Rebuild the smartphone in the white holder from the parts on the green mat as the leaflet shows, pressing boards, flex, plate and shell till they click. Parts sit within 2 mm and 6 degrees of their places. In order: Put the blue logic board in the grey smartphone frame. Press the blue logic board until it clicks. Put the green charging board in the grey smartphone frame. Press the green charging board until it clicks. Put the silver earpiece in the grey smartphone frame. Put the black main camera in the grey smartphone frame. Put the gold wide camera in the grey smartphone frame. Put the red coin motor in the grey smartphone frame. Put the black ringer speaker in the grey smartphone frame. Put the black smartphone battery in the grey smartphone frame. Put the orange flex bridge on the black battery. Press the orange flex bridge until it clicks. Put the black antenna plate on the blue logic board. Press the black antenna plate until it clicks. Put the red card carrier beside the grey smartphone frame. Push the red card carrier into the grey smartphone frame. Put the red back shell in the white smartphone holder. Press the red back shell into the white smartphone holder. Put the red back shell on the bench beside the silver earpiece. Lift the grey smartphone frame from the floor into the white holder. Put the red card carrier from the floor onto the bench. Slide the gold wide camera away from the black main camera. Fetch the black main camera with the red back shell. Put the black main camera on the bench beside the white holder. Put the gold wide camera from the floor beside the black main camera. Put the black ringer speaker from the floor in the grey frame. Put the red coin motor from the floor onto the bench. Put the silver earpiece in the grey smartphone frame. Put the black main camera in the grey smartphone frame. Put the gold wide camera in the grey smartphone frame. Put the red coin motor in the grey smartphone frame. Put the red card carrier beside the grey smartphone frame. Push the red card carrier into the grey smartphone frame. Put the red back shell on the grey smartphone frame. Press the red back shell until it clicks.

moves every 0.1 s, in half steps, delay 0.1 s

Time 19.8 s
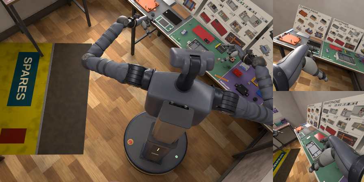C566 R643798448422561514518500598072t515488623i515606624m506544575r490540566l479539559e691784336 L534798490576560474467500405072t515512623i515394624m506456575r490460566l479461559e443785420

B500500545
B500500529
R503500500 L503500500 B501500512
R504500498 L506500500 B509500501
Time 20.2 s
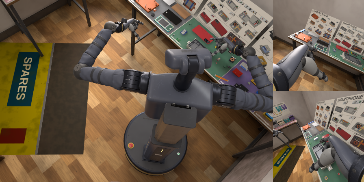C566 R630798457421561505506500600072t515488623i515606624m506544575r490540566l479539559e691784355 L517798486578560483479500402072t515512623i515394624m506456575r490460566l479461559e434785404

B524500498
L503502505 B539500500
B550500501
B556500500
